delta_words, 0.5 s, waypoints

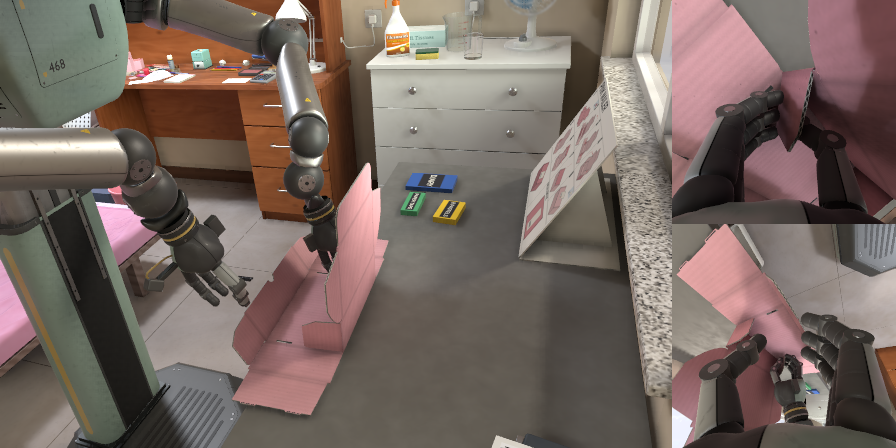R -232 548 756, 30 94 17, -72 11 68, 40, tips 0 -30 145, 23 28 147, 0 28 147, -23 28 147. L -29 657 922, 32 94 -10, 44 -24 -86, 0, tips 0 5 143, 23 -8 146, 0 -11 145, -23 -13 141. Base. Camera 1439, -5 49 87, 100 10 0

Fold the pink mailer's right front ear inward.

R left 50 down 50 near 10 tipnear 11 ccw 16 tipright 19t500500500i500500500m500501500r500500500 L left 3 down 10 cw 1t500478486i500513495m500511496r500499503 B500500501
